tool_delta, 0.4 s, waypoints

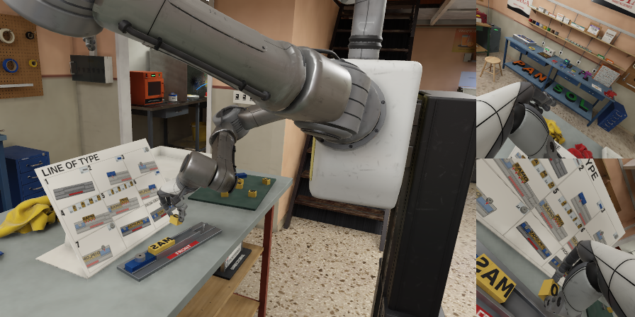R -168 452 940, 10 94 32, -82 -10 56, 13, tips 15 30 134, 18 70 135, 7 48 68, -11 47 60. L -271 -46 824, -18 57 80, 95 -11 30, 104, tips 9 10 133, 25 -112 135, 6 -113 135, -11 -113 131. Base. Camera 542, 1 27 96, 100 -4 0

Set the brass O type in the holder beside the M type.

R539471496512487497487t503521493i502479493r500500500 L499500498500500500500 B500500500
